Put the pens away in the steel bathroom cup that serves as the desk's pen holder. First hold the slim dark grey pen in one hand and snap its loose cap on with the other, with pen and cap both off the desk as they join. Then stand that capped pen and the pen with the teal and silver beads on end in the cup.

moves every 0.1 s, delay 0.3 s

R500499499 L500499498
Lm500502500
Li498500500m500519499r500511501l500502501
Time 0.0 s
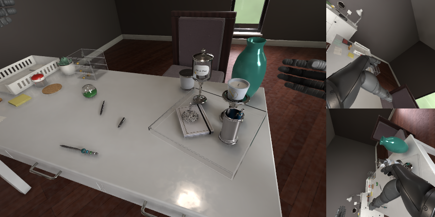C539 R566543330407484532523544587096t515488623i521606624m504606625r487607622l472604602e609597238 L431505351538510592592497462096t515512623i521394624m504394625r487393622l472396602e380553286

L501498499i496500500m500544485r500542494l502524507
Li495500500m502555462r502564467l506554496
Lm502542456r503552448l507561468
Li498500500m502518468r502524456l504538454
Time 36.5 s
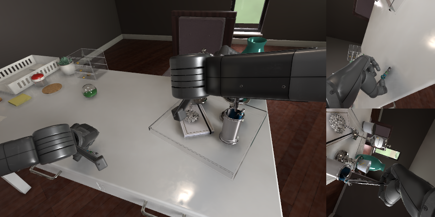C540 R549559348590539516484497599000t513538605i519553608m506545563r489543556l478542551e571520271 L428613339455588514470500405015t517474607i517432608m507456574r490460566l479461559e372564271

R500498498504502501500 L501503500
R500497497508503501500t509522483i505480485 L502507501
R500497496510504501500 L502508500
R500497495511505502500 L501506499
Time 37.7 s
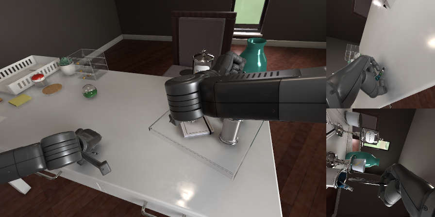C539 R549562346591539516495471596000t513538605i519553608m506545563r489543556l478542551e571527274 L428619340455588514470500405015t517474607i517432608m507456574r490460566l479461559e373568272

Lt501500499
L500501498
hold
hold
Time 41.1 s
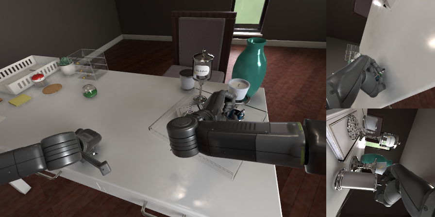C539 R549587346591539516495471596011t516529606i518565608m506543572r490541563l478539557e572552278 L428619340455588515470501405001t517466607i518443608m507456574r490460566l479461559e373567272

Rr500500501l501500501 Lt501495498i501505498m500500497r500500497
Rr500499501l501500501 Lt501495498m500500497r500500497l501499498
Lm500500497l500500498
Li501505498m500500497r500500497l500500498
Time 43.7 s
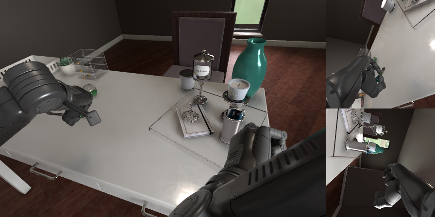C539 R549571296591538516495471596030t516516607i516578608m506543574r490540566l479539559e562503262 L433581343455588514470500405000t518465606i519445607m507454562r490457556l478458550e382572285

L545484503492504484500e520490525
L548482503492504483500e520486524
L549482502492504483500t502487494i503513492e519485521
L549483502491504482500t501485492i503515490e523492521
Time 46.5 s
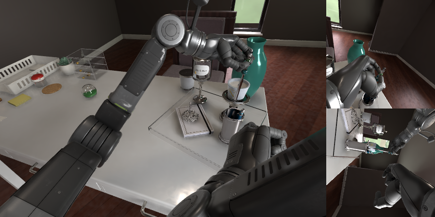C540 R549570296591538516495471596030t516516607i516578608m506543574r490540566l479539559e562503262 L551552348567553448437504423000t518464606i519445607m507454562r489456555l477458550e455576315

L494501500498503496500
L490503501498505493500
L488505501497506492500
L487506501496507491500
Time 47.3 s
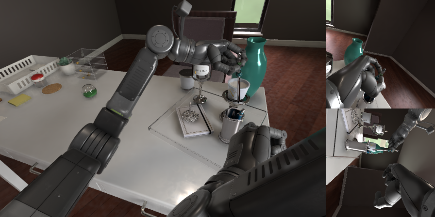C540 R549570296591539516495471596030t516516607i516578608m506543574r490540566l479539559e562503262 L546554349567541439430508429000t517465606i521445607m507454562r490456556l478458550e453583313

L504521498
L506524498500500500500
L506530498
L506533498
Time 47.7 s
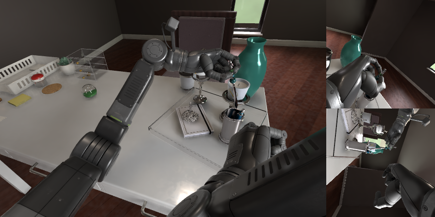C540 R549570296591539516495471596030t516516607i516578608m506543574r490540566l479539559e562503262 L544561349566537435427511432000t517465606i521445607m507454562r490456556l478458550e453588311

L506534498t503490495m500501500l500500501
L506530498
L506526498
L504518498
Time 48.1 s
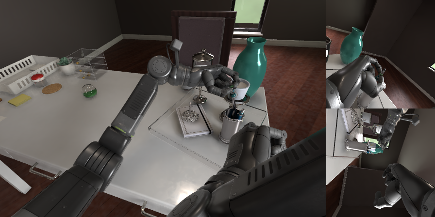C540 R549570296591539516495471596030t516516607i516578608m506543574r490540566l479539559e562503262 L546574349566536435427511432000t518465606i521445607m507454562r490456556l478458550e454595308

L503512498
L502507498
hold
hold
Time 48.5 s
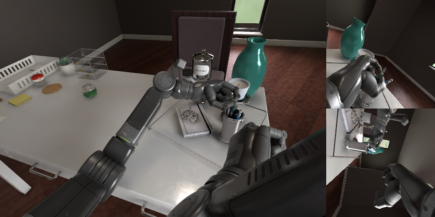C540 R549570296591539516495471596030t516516607i516578608m506543574r490540566l479539559e562503262 L548585349566536435427511432000t519465606i521445607m507455562r490456556l478458551e455598305

hold
Lt501495498i499506496
Lt501500500i500501500
Lt500501500i500499500
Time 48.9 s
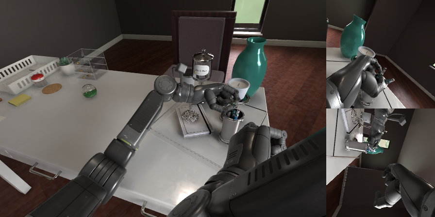C540 R549570296591539516495471596030t516516607i516578608m506543574r490540566l479539559e562503262 L549586349566536435427511432000t519465606i521445607m507455562r490456556l478458551e455599305

L500499499t500501499i501498500
Lt500502499i501498499
Lt500503500i501498500
Lt499509500i499489500m500501504r500502503l501501503
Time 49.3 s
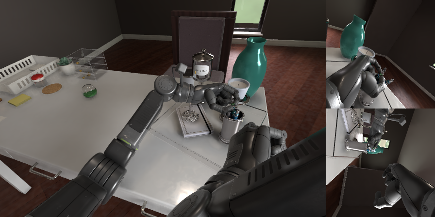C540 R549570296591539516495471596030t516516607i516578608m506543574r490540566l479539559e562503262 L549586349566537435427511432003t519467607i521443608m507455562r490456556l478458551e455599305

Lt499508501i498490501m500501506r500501503
Lt499505500m499500507r500501505l501502506
Lt499501500i498498500m499500506r501503504l500501504
L500493499t499499500i498500500m500500506r501503504l500500503
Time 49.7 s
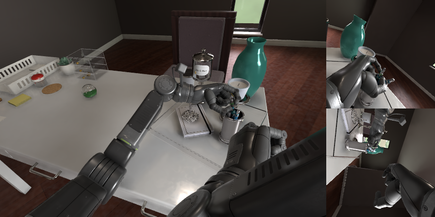C540 R549570296591539516495471596030t516516607i516578608m506543574r490540566l479539559e562503262 L549586349567536435427511432014t518474606i520435608m507456566r490458558l478459553e455599305

L499483498t499498500r500502503l500500502
L495472494t499505500i498494500r500499503
L489464486t498509501i498490500m500500501r500500502
L481465477r500500502l501500501
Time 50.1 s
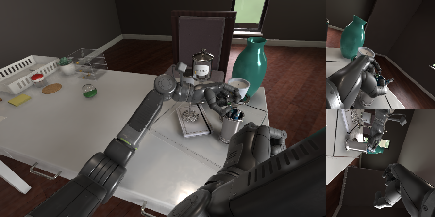C540 R549570296591539516495471596030t516516607i516578608m506543574r490540566l479539559e562503262 L548583348566536435427511432015t517475607i518433608m506456573r490460563l478460557e455598306

L473473469t499505500i499495499e470506497
L468482464
L466487462t501501500l500501501
L469491465t501500500
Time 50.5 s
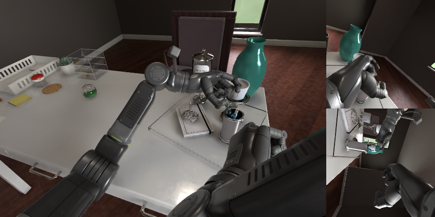C539 R549570296591539516495471596030t516516607i516578608m506543574r490540566l479539559e561503262 L541570340567537435428511432029t515483607i516423608m506456574r490460566l479460559e447598306

L476494472
L485496482
L494498492
L499498497
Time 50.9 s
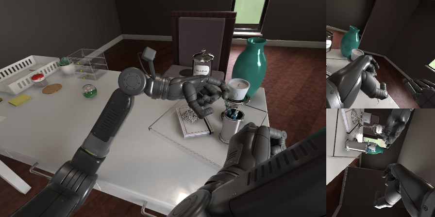C539 R549570296591539516495471596030t516516607i516578608m506543574r490540566l479539559e562503262 L528566326567537435428511432029t516484607i516423607m506456574r490460566l478461560e434603302

hold
hold
L501499499
hold
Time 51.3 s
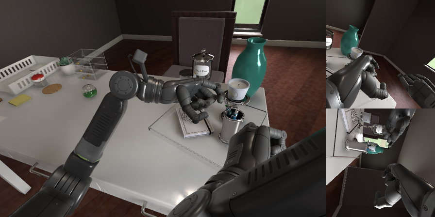C539 R549570296591539516495471596030t516516607i516578608m506543574r490540566l479539559e562503262 L527566325567537435428511432029t516484607i516423607m506456574r490460566l478461560e432604301

hold
hold
hold
hold
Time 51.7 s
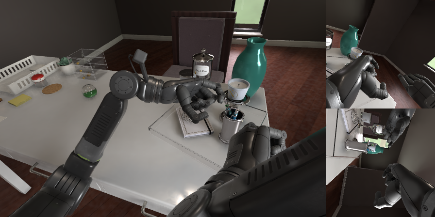C539 R549570296591539516495471596030t516516607i516578608m506543574r490540566l479539559e562503262 L527566325567536435427511432029t516484607i516423607m506456574r490460566l478461560e432604301

hold
hold
hold
hold
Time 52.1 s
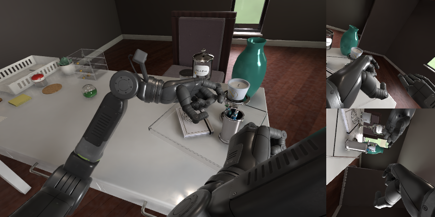C539 R549570296591539516495471596030t516516607i516578608m506543574r490540566l479539559e562503262 L527566325567536435427511432029t516484607i516423607m506456574r490460566l478461560e432604301

done
